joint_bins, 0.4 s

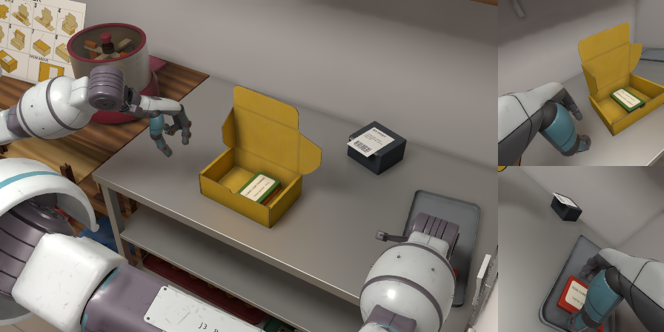R joints 61 70 -46 84 73 -44 -4, 748 -585 30, 2 -6 -100, 98 21 1, 87, tips 21 4 153, 30 112 155, 6 111 155. L joints 58 41 -40 129 34 -85 58, 629 82 139, 2 -24 -97, -100 6 -4, 22, tips 22 -29 153, 22 -88 155, 8 -54 93. Torso joints 473. Base. Camera -144 -808 1085, 58 48 -66, 63 -78 -2

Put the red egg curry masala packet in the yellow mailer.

128 127 128 127 127 129 128 184 128 129 128 128 127 128 128 128 128 128 128 128 128 128 128 128 47 128 128 128 128 128 128 128 128 128 128 128 128 128
